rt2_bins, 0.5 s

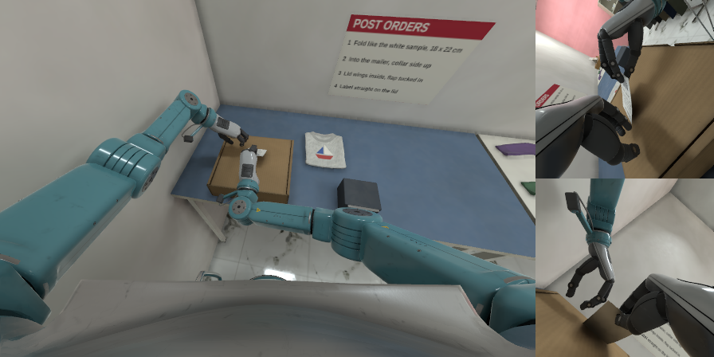R 539 63 142, 85 -8 -53, 52 -5 85, 0, tips 13 41 124, 17 50 125, 4 51 125. L 628 132 114, 32 -10 -94, 14 99 -6, 26, tips 15 -26 124, 21 -67 125, 4 -67 125. Base. Camera 117 1 620, 56 1 -83, 1 -100 0

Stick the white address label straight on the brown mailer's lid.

0 120 129 116 128 130 128 255 128 128 128 128 128 128 128 128 128 125 121 129 128 128 128 186 128 128 128 128 128 128 128 128 128 128 128 128
